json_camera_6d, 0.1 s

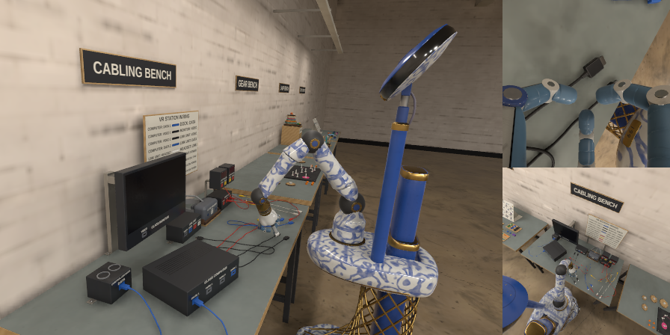R 109 308 1493, 30 73 62, 95 -16 -27, 24, tips 0 -20 133, 17 10 132, -17 10 133. Base. Camera 702, 6 -97 -24
{"arm": {"position": [0.109, 0.308, 1.493], "rotation": [0.095, -0.669, 0.737, 0.950, -0.160, -0.267], "gripper": 0.024, "thumb": [0.000, -0.020, 0.133], "index": [0.017, 0.010, 0.132], "middle": [-0.017, 0.010, 0.133]}, "base": [0.000, 0.000, 0.000]}

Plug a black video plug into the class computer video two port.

{"arm": {"position": [0.116, 0.315, 1.511], "rotation": [0.106, -0.668, 0.737, 0.947, -0.157, -0.279], "gripper": 0.024, "thumb": [0.000, -0.020, 0.133], "index": [0.018, 0.010, 0.132], "middle": [-0.017, 0.010, 0.132]}, "base": [0.000, 0.000, 0.000]}
